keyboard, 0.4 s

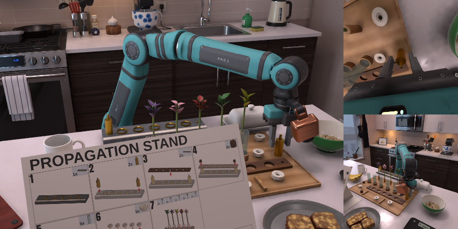R 330 528 931, 0 100 0, 99 0 13, 40. Camera 582, 0 42 91, 100 1 0

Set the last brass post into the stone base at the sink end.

> x16
